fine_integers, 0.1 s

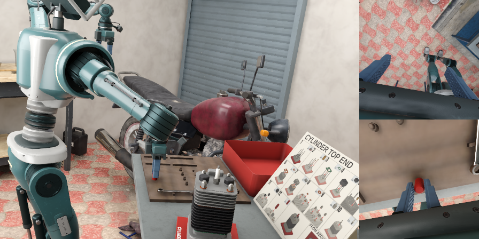R 312 -267 38, 0 0 -100, -42 -91 0, 21. L 356 348 370, 0 0 -100, 0 -100 0, 110. Base. Camera -396 -1345 592, 57 78 -26, 82 -56 12
31243,-26669,3785,30665,-6671,44,2127,35625,34824,37044,31415,27,4,11000,0,0,0

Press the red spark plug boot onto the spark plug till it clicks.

31232,-26677,3794,30662,-6678,37,0,35620,34819,37069,31415,26,4,11000,2,-5,0
